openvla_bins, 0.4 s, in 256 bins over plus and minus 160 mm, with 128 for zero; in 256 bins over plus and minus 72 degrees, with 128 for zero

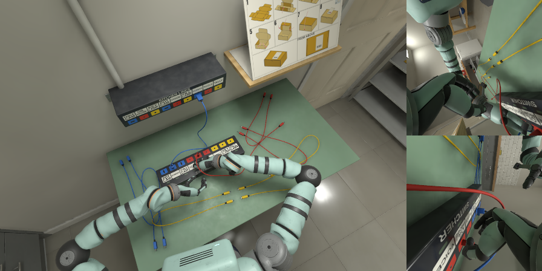R -15 117 990, -32 -23 92, -90 36 -23, 13, tips 14 22 90, 14 58 91, 5 37 64. L -21 184 851, 37 -47 80, -91 -35 22, 23, tips 12 -21 105, 18 -57 105, 3 -57 105. Base. Camera 1806, -3 -47 -88

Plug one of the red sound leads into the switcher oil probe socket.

140 135 79 128 128 128 41 128 128 128 128 128 128 129 128 127 128 128 128 128 128 128 72 128 128 128 128 128 128 128 128 128 128 128 128
